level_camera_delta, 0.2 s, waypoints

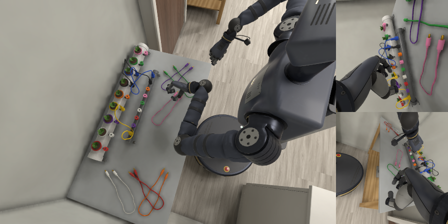R 243 966 651, 0 100 0, -71 0 -70, 12, tips 18 28 107, 18 66 108, 6 44 74, -10 41 66, -21 39 60. L -47 958 430, -71 55 -44, 53 0 -85, 11, tips 18 -28 107, 18 -65 108, 6 -44 75, -10 -40 66, -22 -39 59. Base. Camera 1106, -5 94 33, 100 5 0

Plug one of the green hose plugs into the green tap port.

R500500500500500500499t500500500i500500500m500500500r500500500l500500500 L500500500500500500499t500500500i500500500m500500500r500500500l500500500 B500500487
